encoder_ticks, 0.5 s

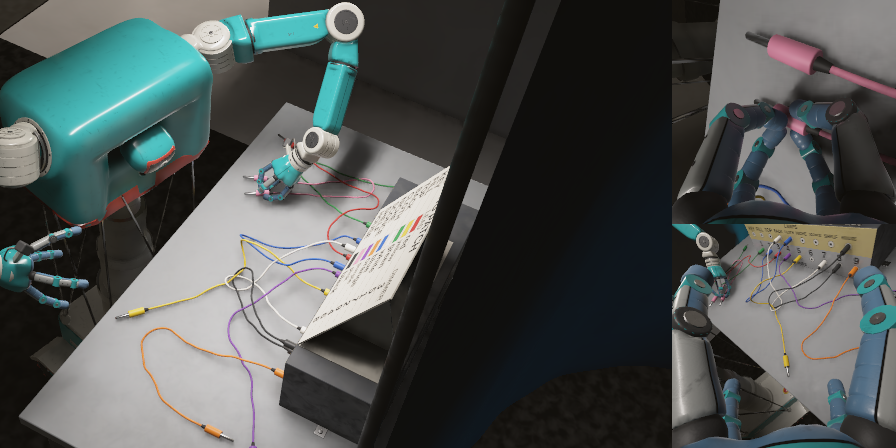R joints 105 137 -109 132 162 -52 76, 296 -348 301, 41 83 -38, 24 -51 -83, 126, tips 0 -73 123, 73 0 123, 0 73 123, -73 0 123. L joints 86 77 -122 123 129 -44 -63, 239 264 19, -43 -45 -78, -14 89 -43, 9, tips 0 15 122, 6 0 116, 0 -7 117, -17 0 122. Torso joints 465. Base. Camera 1135 -841 1513, -34 57 -74, 77 63 13
3245,3606,807,3547,3886,1454,2918,126,0,-73,123,73,0,123,0,73,123,-73,0,123,3025,2919,655,3444,3516,1547,1334,9,0,15,122,6,0,116,0,-7,117,-17,0,122,465,0,0,2048

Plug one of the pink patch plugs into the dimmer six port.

3245,3607,807,3547,3886,1453,2918,126,0,-72,124,72,0,123,0,73,123,-73,0,123,3051,2941,669,3452,3530,1512,1343,0,0,0,113,-3,0,111,0,3,110,6,0,108,465,0,0,2048
